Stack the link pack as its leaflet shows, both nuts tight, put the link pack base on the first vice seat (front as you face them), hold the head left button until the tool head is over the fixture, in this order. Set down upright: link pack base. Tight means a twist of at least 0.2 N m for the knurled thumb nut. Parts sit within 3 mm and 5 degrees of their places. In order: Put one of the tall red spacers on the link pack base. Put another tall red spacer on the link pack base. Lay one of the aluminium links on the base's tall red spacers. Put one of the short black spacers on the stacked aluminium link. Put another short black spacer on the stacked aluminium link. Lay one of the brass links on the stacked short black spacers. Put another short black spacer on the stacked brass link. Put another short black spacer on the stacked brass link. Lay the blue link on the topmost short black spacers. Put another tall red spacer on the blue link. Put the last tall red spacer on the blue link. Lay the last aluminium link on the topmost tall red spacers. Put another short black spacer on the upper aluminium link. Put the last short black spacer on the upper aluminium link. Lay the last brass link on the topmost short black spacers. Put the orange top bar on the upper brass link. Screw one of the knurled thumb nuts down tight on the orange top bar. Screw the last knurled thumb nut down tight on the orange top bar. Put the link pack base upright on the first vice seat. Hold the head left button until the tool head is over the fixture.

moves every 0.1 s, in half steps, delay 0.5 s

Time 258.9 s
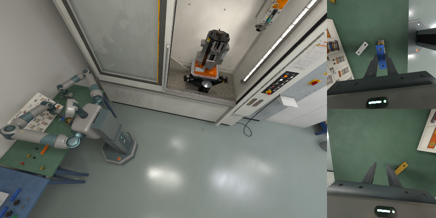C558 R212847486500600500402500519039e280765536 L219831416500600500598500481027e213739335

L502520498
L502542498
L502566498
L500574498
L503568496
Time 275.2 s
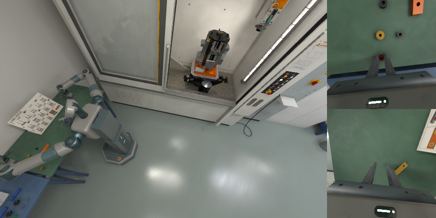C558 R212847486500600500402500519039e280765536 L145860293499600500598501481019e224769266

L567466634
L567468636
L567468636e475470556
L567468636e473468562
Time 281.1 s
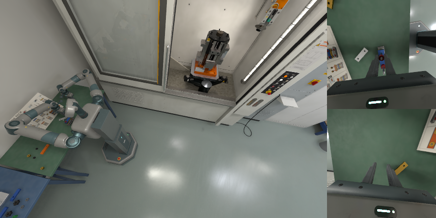C558 R212847486499600500402500519039e280765536 L221838424500600500598500481019e213740345

hold
hold
hold
R492502470500512500505 L498478481
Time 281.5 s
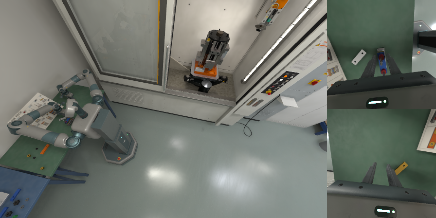C558 R212847486499600500402500519039e280765536 L221845424500600500598500481039e213743347

R479506439500526500500 L494462458
R469508408500538500500 L485460420
R462510393500546500500 L478472384
R460510384500550500500e412498432 L470486362e494486364
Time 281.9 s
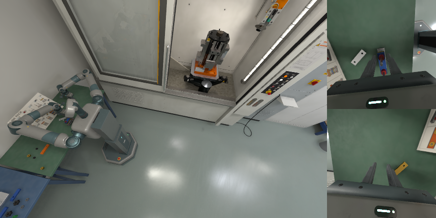C558 R212847486500600500402500519039e280765536 L221846424500600500598500481039e213743347

R460512382500550500500e411498425 L466496355e499494359
R460514382500552500500e412500421 L457502355500500500500e505500360
R460514382500552500500e416504418 L449508357
R460514382500552500500e417506412 L440514360
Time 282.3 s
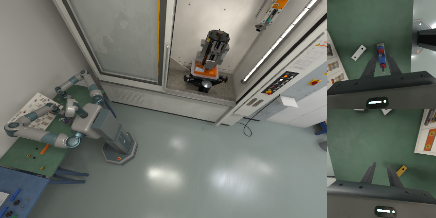C558 R208848475500600500406500535044e271765530 L219841414500600500598500481039e212740336

R458512382500550502500 L434518361498500500497
R458512382500550502500 L431520362
R460512384500550502500 L429520364
R465512397500544502500 L429520366e528534387
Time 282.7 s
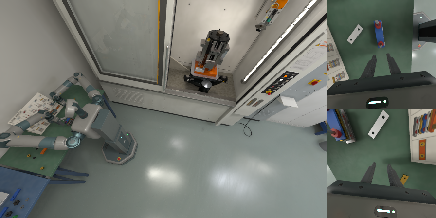C558 R201851457500600500420500560044e257765518 L212841391500600501598500481039e213739313

R472510415500538502500 L429520366e533530394
R482506446 L429520366e536530401
R492502470 L431520366e536532409
L429520366e534536419
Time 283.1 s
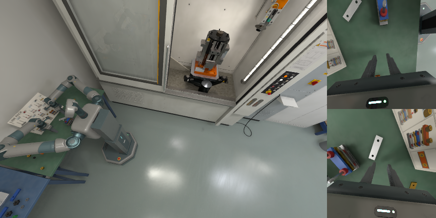C558 R194853438500600500440500580044e245766503 L201844370500600500598500480036e216744292

R502498498498502500500 L428522368e534548421
R502498500 L428522368e533558425
L428520368e531554435
L430520368e526542450
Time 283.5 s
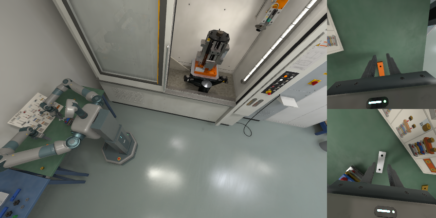C558 R191854427500600501454500589044e240767494 L189847348500600501598500480036e222748276

L435518375
L444516393
L456512414
L472506444
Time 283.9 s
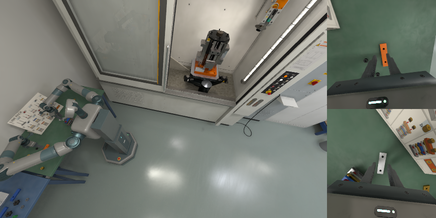C558 R190854427500600500454500589044e240767494 L178851327501600501598500481036e228756263

hold
hold
hold
hold
